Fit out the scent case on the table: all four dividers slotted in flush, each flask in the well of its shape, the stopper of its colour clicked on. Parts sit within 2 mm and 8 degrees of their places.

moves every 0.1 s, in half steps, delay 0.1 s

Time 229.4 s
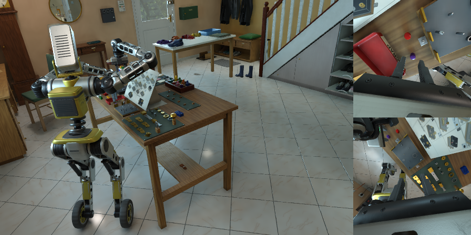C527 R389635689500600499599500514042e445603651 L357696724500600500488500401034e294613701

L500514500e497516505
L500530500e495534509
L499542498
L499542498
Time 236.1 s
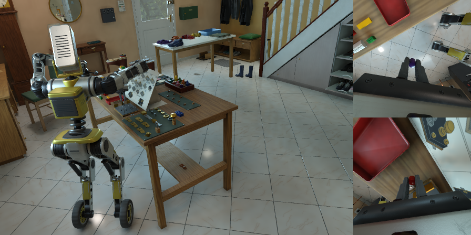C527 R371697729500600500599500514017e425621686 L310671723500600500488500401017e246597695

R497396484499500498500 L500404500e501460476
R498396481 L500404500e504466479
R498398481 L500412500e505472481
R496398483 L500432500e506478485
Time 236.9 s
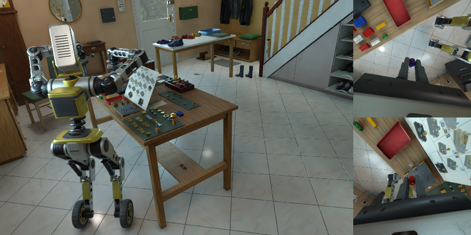C527 R370652722500600500599500514017e427602678 L310640723500600500488500401017e247586688

R498448491
R500476497
R502494499
R500500500
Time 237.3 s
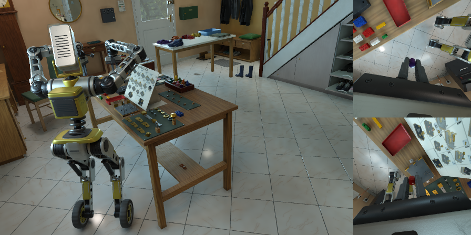C527 R370640720500600500599500514017e425597676 L310640723500600500488500401017e247586688

hold
hold
B499500497
B499500493
B498500487
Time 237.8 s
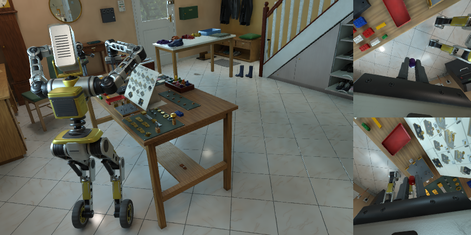C527 R370640720500600500599500514017e426597676 L310640723500600500488500401017e247586688

B497500482
B496500477
R502500499 B495500472
B495500467
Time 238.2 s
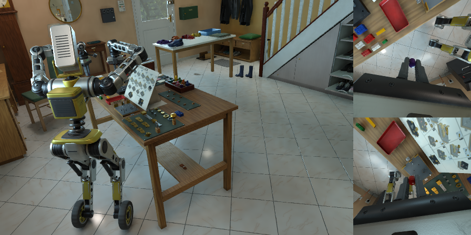C527 R376640715500600500600500508017e428597669 L317640722500600500482500402017e251586691

L502500499 B494500462
B493500457
B492501452
B492501448
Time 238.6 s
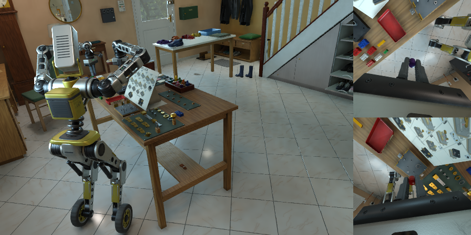C527 R386640707500600500600500497017e434597654 L328640720500600500472500404017e259586696

L501500502 B491501444
R502500499 B490500440
B490500437
B490501433
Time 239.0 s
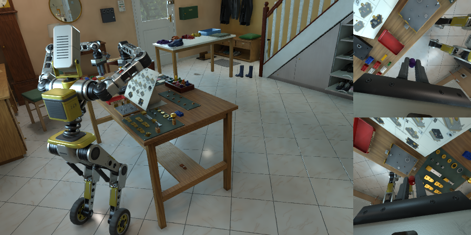C527 R402640689500600500598500478017e438597631 L347640713500600500454500411017e273586702

B489501430
B488501427
B487501424
B487501421
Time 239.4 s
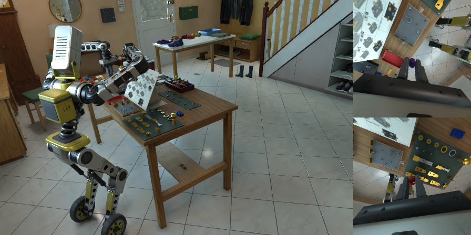C527 R414640666500600500591500458017e437597603 L366640702500600500436500423017e291586706

B487501420
B487501418
B487501417
B487501415
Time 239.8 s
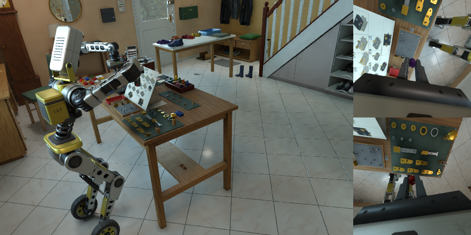C527 R423640637500600500578500437017e429597570 L384640683500600500419500441017e313586706

B486501414
B486501414
L499500498 B486501414
R500500500 B487501414
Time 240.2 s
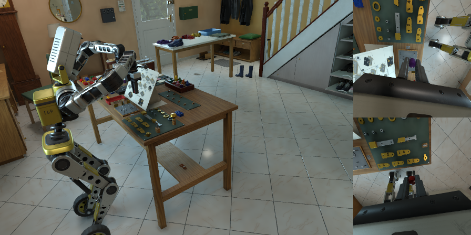C527 R424640609500600500561500421017e413597539 L397640663500600500408500461017e335586700

B487501415
B486501415
B486501416
B487501418
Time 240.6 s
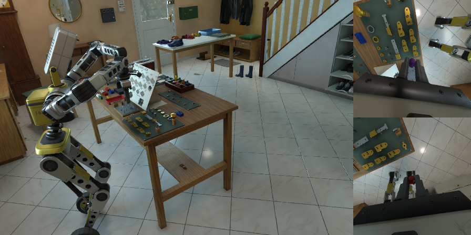C527 R417640578500600500539500408017e388597513 L405640637500600500401500486017e355586689

B487501420
B487501422
B488501424
B489501427
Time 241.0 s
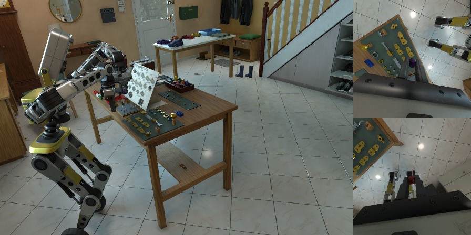C527 R401640548500600500512500401017e360597495 L406640608500600500401500514017e370586674

B489501430
B489501433
B490500436
B491500440
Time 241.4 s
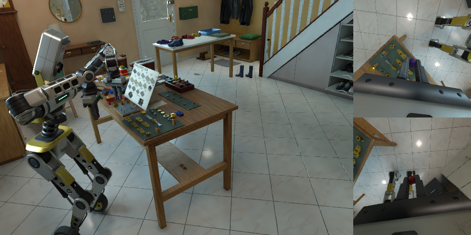C527 R384640529500600500491500400017e332597485 L401640586500600500406500534017e381586658

B491500444
R501500502 B491501449
B492501453
L501500502 B493500457
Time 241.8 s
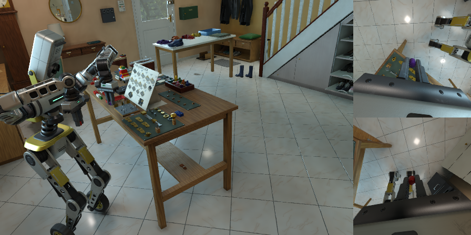C527 R368640516500600500475500403017e309597482 L395640570500600500413500549017e386586643

B494500462
R500500500 B495500467
B496500472
L501500502 B496500477
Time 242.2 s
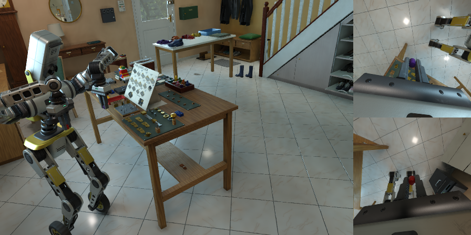C527 R357640509500600500464500407017e293597482 L389640560500600500419500559017e389586633

B497500482
R501500502 B498500487
L501500502 B499500492
B501500496
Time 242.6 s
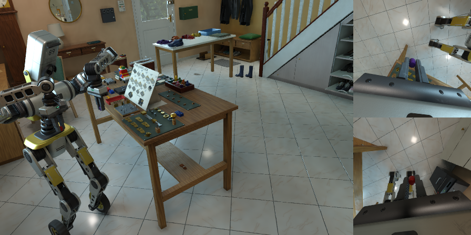C527 R351640507500600500460500408017e285597483 L386640556500600500422500563017e389586628

B507500490
B516500476
B526499460
R499502496 L501502494 B534498447
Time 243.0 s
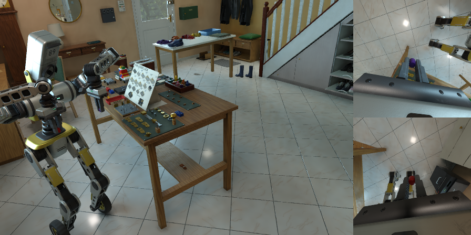C527 R351640503500600499456499410017e283597481 L387640551500600499424501565017e393586623

B541498437
B545497431
B546497429
L499500498 B546497430
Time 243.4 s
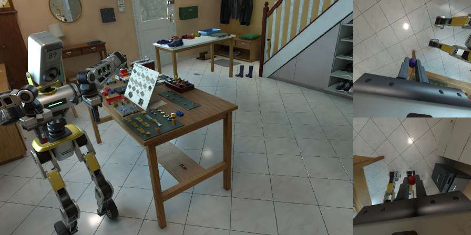C527 R344640479500600500439500421017e274597473 L389640518500600500439500580017e408586592

B543497434
B538498441
B530499452
B522499466
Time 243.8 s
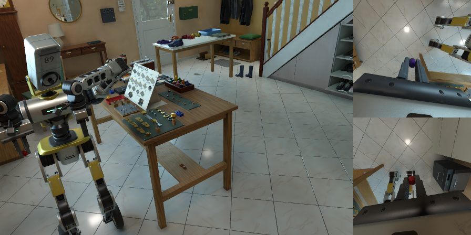C527 R333640459500600500425500434017e264597466 L385640489500600500456500590017e418586556

L501498504 B512499481
R501498502 B504500495
R503498503 L501498504 B503500503
B507500508
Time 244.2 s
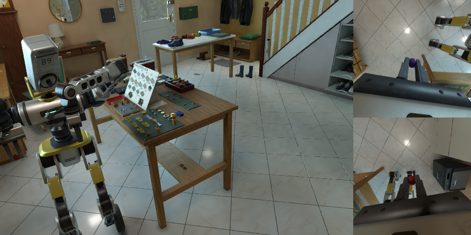C527 R330640454500600500422500438017e260597464 L383640481500600500460500592017e420586544

B513500512
B519500515
B523501519
B527501523
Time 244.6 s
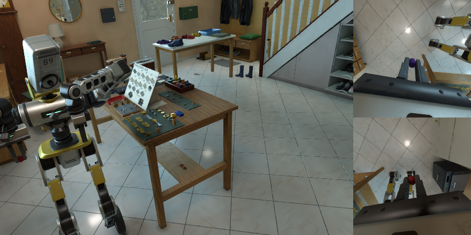C527 R338640449500600500424500435017e266597458 L390640479500600500457500590017e423586543

B532501527
B536501530
L502502499 B540501533
R503500500 B543501537
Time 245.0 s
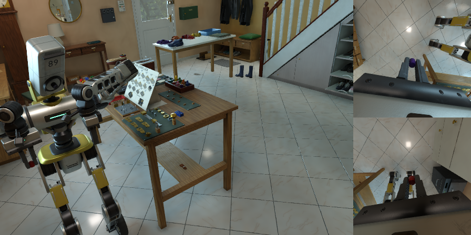C527 R352640441500600500429500430017e281597443 L402640474500600500450500587017e432586540

B547502541
L503500500 B551502544
B554502546
B557502549
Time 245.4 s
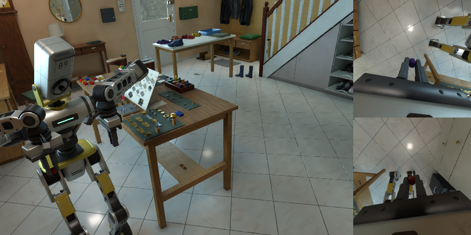C527 R381640427500600500440500420017e307597422 L426640467500600500439500579017e444586536

B560503552
B563503554
B566504556
B568504558
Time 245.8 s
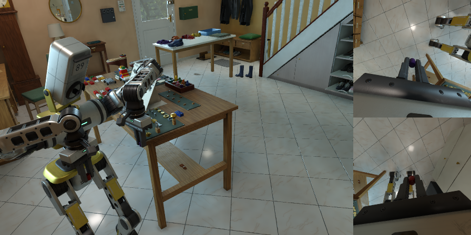C527 R412640417500600500451500413017e343597400 L451640463500600500428500570017e461586534

B569504559
B571504561
B573504562
B574504563
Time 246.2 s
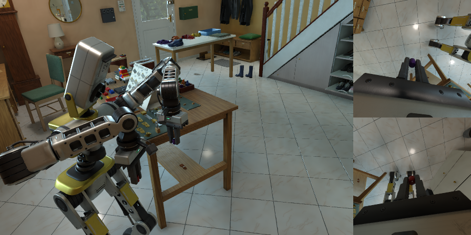C527 R459640411500600500470500405017e389597382 L488640463500600500416500554017e481586535

B574504564
B574505564
B575505564
R501500502 B575504564
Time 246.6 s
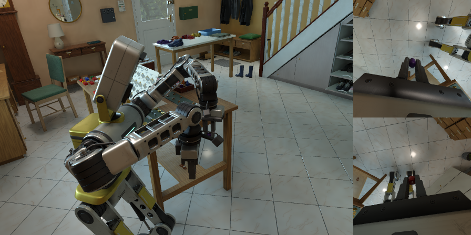C527 R504640414500600500489500401017e441597371 L522640471500600500407500536017e501586540

B575504564
B574504563
B573504563
B571504562
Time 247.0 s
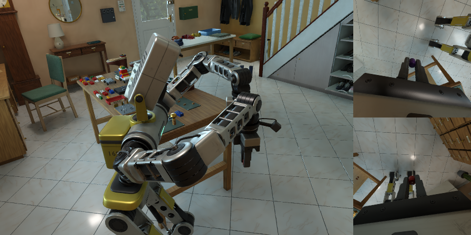C527 R543640423500600500506500400017e494597372 L551640483500600500402500520017e521586549

B570504560
L498500501 B568504558
B566504557
B564503555
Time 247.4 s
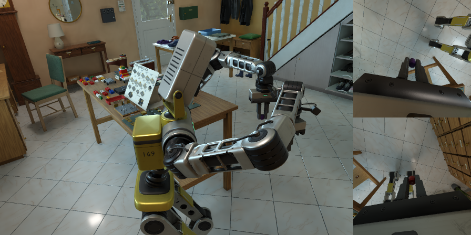C527 R586640443500600500526500403017e543597381 L581640503500600500400500500017e537586560

B561503552
B558503550
B556502548
B552502545
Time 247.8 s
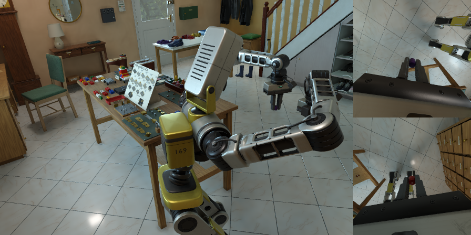C527 R616640465500600500541500409017e584597397 L602640523500600500401500484017e549586573

B549502541
B545502538
R499500498 B541501535
B537501532
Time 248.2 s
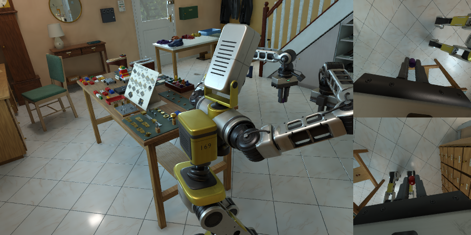C527 R637640485500600500552500415017e615597414 L616640541500600500404500472017e558586584

B533501528
B528501525
B524500521
L500498497 B519500517
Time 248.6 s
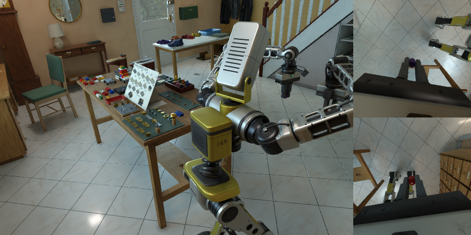C527 R648640498500600500558500419017e634597428 L623640553500600500406500465017e562586592

B515500512
B510500509
B506500505
L499500498
